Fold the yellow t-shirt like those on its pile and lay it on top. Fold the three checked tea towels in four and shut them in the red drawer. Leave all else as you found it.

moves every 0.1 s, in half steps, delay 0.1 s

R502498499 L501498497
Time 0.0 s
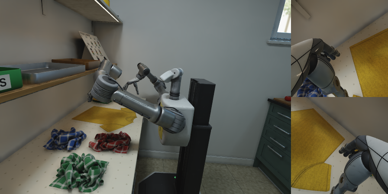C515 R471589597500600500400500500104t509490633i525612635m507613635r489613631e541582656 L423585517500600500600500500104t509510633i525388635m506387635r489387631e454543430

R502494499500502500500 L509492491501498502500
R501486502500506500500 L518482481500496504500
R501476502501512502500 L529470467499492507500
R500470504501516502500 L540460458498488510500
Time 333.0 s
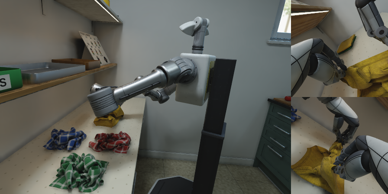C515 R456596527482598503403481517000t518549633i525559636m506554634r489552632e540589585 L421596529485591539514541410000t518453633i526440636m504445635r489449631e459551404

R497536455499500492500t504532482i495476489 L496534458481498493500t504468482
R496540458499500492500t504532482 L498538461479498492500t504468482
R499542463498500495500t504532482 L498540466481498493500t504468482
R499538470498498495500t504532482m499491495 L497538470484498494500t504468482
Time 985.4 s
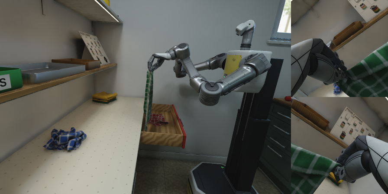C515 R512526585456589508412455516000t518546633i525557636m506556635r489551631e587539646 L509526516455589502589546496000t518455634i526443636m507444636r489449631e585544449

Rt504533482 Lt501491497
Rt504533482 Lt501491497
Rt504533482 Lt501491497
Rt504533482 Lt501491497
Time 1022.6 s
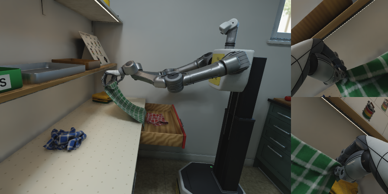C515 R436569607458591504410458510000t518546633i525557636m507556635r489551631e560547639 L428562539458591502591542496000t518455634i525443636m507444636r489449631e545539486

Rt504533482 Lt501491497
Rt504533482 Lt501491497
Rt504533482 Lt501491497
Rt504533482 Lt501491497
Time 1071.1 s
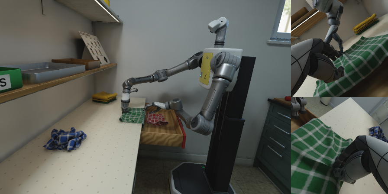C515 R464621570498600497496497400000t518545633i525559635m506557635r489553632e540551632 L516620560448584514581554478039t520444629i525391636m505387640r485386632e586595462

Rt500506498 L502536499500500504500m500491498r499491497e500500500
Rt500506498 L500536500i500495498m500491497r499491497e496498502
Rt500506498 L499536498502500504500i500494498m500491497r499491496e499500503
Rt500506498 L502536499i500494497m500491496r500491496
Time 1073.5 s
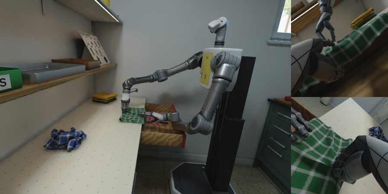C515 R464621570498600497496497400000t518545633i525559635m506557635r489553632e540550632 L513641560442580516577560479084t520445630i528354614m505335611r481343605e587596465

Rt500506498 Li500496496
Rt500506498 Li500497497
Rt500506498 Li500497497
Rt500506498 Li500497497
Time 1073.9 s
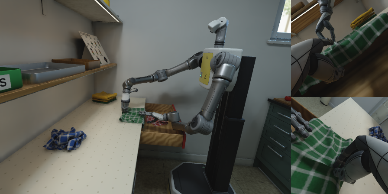C515 R464621570498600497496497400000t518545633i525559635m506557635r489553632e540550632 L513641560442580516577560479087t520445630i528349609m505335611r481343605e587596465

Rt500506498 Li500498497
Rt500506498 Li500498497
Rt500506498 Li500497497
Rt500506498 Li500497497
Rt500506498 Li501497497
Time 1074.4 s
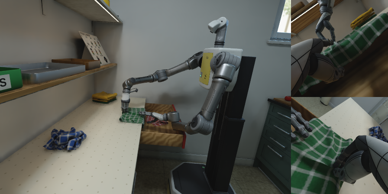C515 R464621570498600497496497400000t518545633i525559635m506557635r489553632e540550632 L513641560442580516577560479088t520445630i528348608m505335611r481343605e587596465

Rt500506498 Li501498497
Rt500506498 L500500500501500502500
Rt500506498 L499504498500500504500
Rt500506498 L497506499501500506500i500501501
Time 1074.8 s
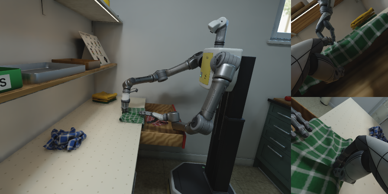C515 R464621570498600497496497400000t518545633i525559635m506557635r489553632e540550632 L513641560442580516577560479089t520445630i529344604m505335611r481343605e587596465

Rt500506498 L496506500503500507500
Rt500506498 L493508499503500507500
Rt500506498 L495508498501500508500
Rt500506498 L495508498501500506500
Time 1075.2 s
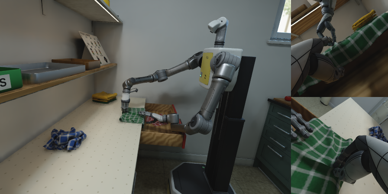C515 R464621570498600497496497400000t518545633i525559635m506557635r489553632e540550632 L511642560438576517574565480089t520445630i529345604m505335611r481343605e586596466

R504496498t500506498 L495508498501500506500
Rt500506498 L494504496501500506500
Rt500506498 L494502496
Rt500506498 L491504495502500504500
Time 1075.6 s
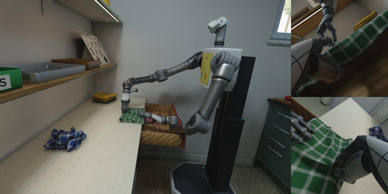C515 R464621570498600497496497400000t518545633i525559635m506557635r489553632e540551632 L509643560434573518570569481089t520445630i529345605m505335610r481343605e584596467

Rt500506498 L487504495502500504500
Rt500506498 L486508493500500504500
Rt500506498 L487508491500500504500
Rt500506498 L498500496500500500500
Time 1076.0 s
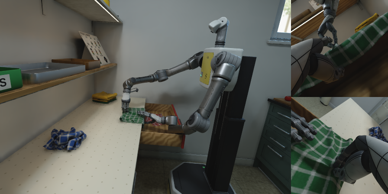C515 R465621570498600497496497400000t518545633i525559635m506557635r489553632e540550632 L507643561432571519568571482089t520445630i529345605m505335610r481343605e583595468

Rt500506498
Rt500506498 L500502496
Rt500506498
Rt500506498
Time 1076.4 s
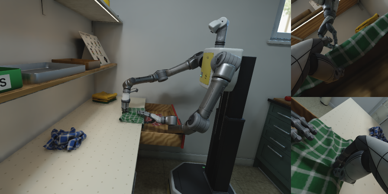C515 R465621570498600497496497400000t518545633i525559635m506557635r489553632e540550632 L507642561432571519568571482089t520445630i529345605m505335610r481343605e583595469

Rt500506498 L500496500500500500500
R501500497t500506498 L500490504
Rt500506498 L501484506
Rt500506498 L503482507
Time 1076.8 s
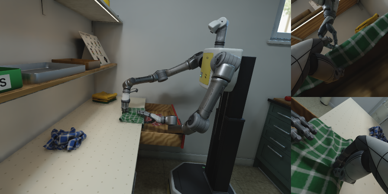C515 R464621570498600497496497400000t518545633i525559635m506557635r489553632e540551632 L506642561432571519568571482089t520445630i529345605m505335610r481343605e583596469

Rt500506498
Rt500506498
Rt500506498
Rt500506498
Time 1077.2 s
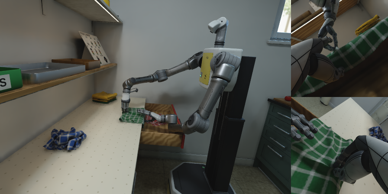C515 R465621570498600497496497400000t518545633i525559635m506557635r489553632e540551633 L507640563432571519568571482089t520445630i529345605m505335610r481343605e583595469

Rt500506498 L502498499
Rt500506498 L504498498499500498500
Rt500506498 L505498498498500496500
Rt500506498 L507500497499500494500
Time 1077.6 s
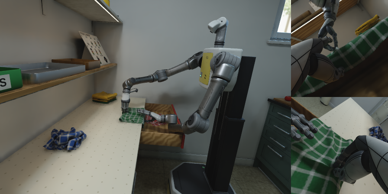C515 R464621570498600497496497400000t518545633i525559635m506557635r489553632e540551632 L507640562432571519569570481089t520445630i529345605m505335610r481343605e583595469

Rt500506498 L509500496499500492500
Rt500506498 L510500493498500490500
Rt500506498 L512500492496500491500
Rt500506498 L511500495496500491500
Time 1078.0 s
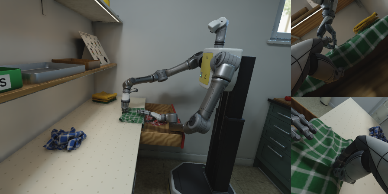C515 R464621570498600497496497400000t518545633i525559635m506557635r489553632e540551632 L508640562437575518573566481089t520445630i529345605m505335610r481343605e585596467

Rt500506498 L507498497499500492500
Rt500506498 L505498498499500494500
Rt500506498 L505500498498500496500
Rt500506498
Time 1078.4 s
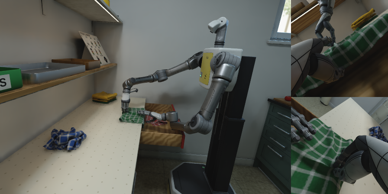C515 R464621570498600497496497400000t518545633i525559635m506557635r489553632e540551632 L510640561442579516577561479089t520445630i529345605m505335610r481343605e586596466

Rt500506498
Rt500506498 L502498499
Rt500506498
Rt500506498 Le488496499
Rt500506498 Le455484494
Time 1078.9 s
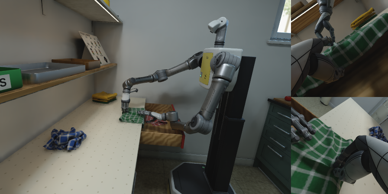C515 R464621570498600497496497400000t518545633i525559635m506557635r489553632e540551632 L510640561442580516577560479089t520445630i529345605m505335610r481343605e586596466

Rt500506498 Le426468492
Rt500506498 Le414460495
Rt500506498 L500498500e413456502
Rt500506498 Le415452510
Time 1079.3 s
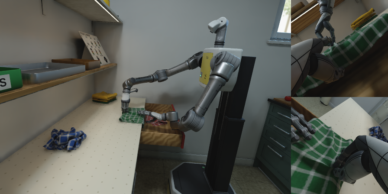C515 R464621570498600497496497400000t518545633i525559635m506557635r489553632e540551632 L510640561442579516577561479089t520445630i529345605m505335610r481343605e574591465

Rt500506498 Le417448516
Rt500506498 Le420448523
Rt500506498 Le433454526
Rt500506498 L502498499
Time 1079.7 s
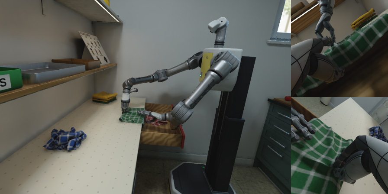C515 R464621570498600497496497400000t518545633i525559635m506557635r489553632e540551632 L510640561441579517577561479089t520445630i529345605m505335610r481343605e557580467

Rt500506498
Rt500506498
Rt500506498
Rt500506498
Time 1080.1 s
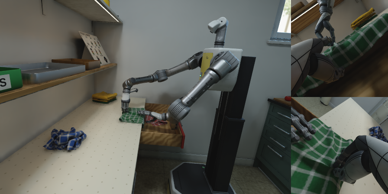C515 R465621570498600497496497400000t518545633i525559635m506557635r489553632e540551633 L510640561442580516577560479089t520445630i529345605m505335610r481343605e552577469

Rt500506498 L500500500
Rt500506498 L499502498
Rt500506498 L498504496499500498500
Rt500506498 L497506497
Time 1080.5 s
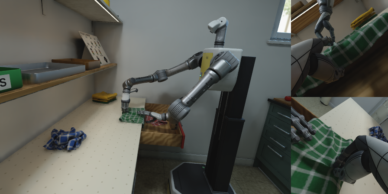C515 R464621570498600497496497400000t518545633i525559635m506557635r489553632e540551632 L510641561442580516577560479089t520445630i529345605m505335610r481343605e552577469

Rt500506498 L494506496499500498500e494494505
Rt500506498 L494504496499500498500e491494504
Rt500506498 L493504499499500498500
Rt500506498 L493504499498500496500
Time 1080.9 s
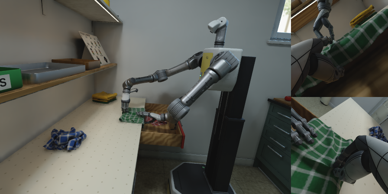C515 R464621570498600497496497400000t518545633i525559635m506557635r489553632e540551632 L508643560443581515578559478089t520445630i529345605m505335610r481343605e551576469

Rt500506498 L493502499
Rt500506498 L493500499
Rt500506498 L491500500
Rt500506498 L491500500
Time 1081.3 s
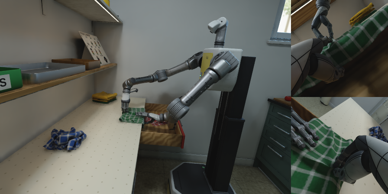C515 R464621570498600497496497400000t518545633i525559635m506557635r489553632e540551633 L506643560445582515579557478089t520445630i529345605m505335610r481343605e551576469

Rt500506498 L491500500501500502500
Rt500506498 L491500500
Rt500506498 L491498500
Rt500506498 L489498501501500502500
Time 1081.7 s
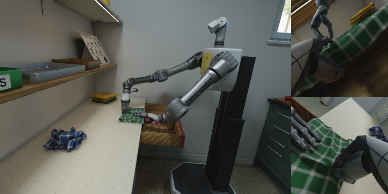C515 R464621570498600497496497400000t518545633i525559635m506557635r489553632e540551633 L504644560444582515579558478089t520445630i529345605m505335610r481343605e551576470

Rt500506498 L488498499
Rt500506498 L491498500501500502500
Rt500506498 L491498500501500502500
Rt500506498 L491498500501500502500
